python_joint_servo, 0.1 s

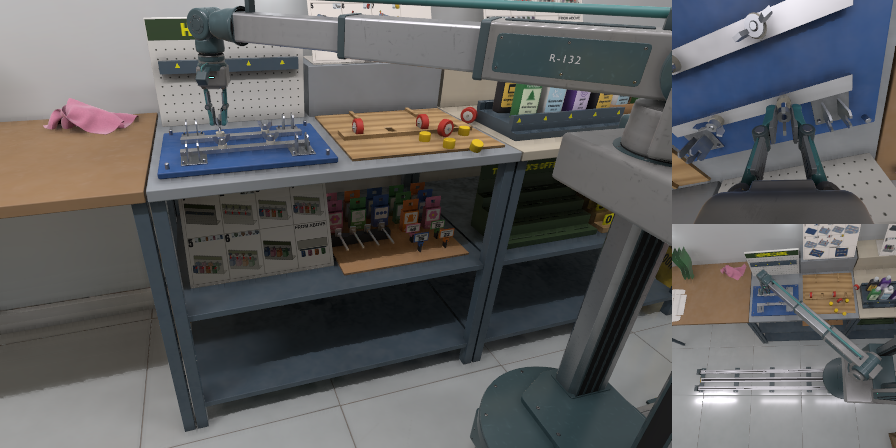R joints 44 91 251 251 0 -91 -120, 746 -664 876, 0 0 -100, 97 -24 0, 17. Torso joints 605. Base. Camera 744 518 1202, -23 -84 -49, -97 25 1
arm.servo_j([0.762, 1.580, 0.251, 0.251, 0.004, -1.580, -2.091])
arm.gripper.move(0.017)
torso.move(0.605)
base.move(0.000, 0.000, 0.000)

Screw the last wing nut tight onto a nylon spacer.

arm.servo_j([0.763, 1.573, 0.251, 0.251, 0.004, -1.573, -2.092])
arm.gripper.move(0.000)
